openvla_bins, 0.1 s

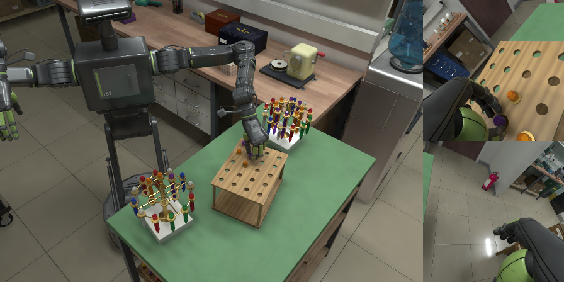R -594 -54 1012, 0 72 69, 25 67 -70, 96, tips 15 -12 123, 21 106 124, 4 106 125, -13 107 122, -28 104 102. L 150 48 1257, -1 73 68, -49 -60 63, 18, tips 15 -30 125, 24 -63 126, 7 -63 125, -10 -40 66, -22 -39 60. Base. Camera 1067, 0 -73 -68

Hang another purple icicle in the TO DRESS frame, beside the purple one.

128 128 128 128 128 128 255 128 128 128 128 128 128 128 128 128 128 128 128 128 128 128 128 129 129 128 128 128 26 128 126 128 128 130 128 128 129 128 128 128 128 128 128 128 128 128 128
